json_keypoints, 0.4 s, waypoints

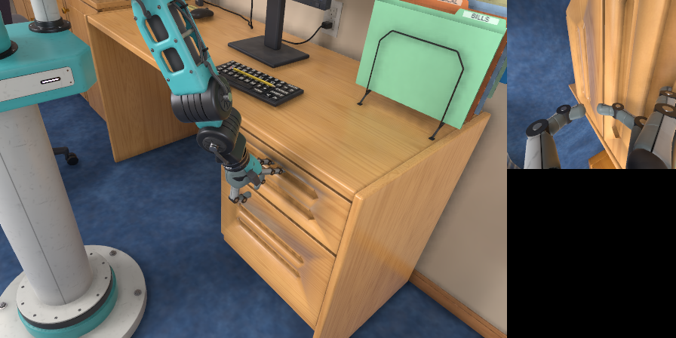R 435 396 53, 1 43 -90, -1 90 43, 13, tips 0 -15 108, 19 86 109, 0 13 109, -19 86 109. Camera 916 -52 621, -59 54 -61, 64 76 6
{"arm": {"points": [434.8, 344.1, 161.5, 435.6, 380.8, 46.1, 435.3, 410.4, 60.2], "thumb": [0.0, -14.8, 107.5], "index": [19.3, 85.6, 109.0], "middle": [0.0, 12.9, 108.8], "ring": [-19.3, 85.8, 108.8]}}

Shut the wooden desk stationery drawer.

{"arm": {"points": [435.2, 348.5, 162.4, 436.3, 383.6, 46.3, 435.9, 415.6, 61.4], "thumb": [0.0, -16.8, 107.5], "index": [19.3, 91.9, 102.5], "middle": [0.0, 14.9, 108.8], "ring": [-19.3, 93.5, 98.1]}}
